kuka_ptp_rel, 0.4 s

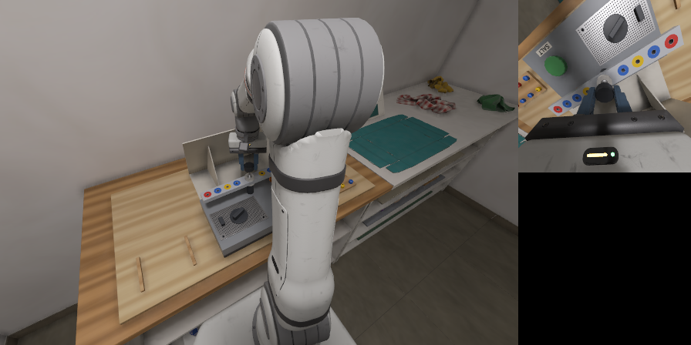R joints 15 7 115 0 57 -168, 468 -110 196, 1 -1 -100, 46 89 0, 33. Torso joints 504. Base. Camera -4 110 660, 64 -35 -69, -48 -88 0

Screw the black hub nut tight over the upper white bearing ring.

PTP_REL {A1 0.00, A2 1.00, A3 1.21, A4 0.00, A5 -2.21, A6 0.01}
GRIP(21.9)
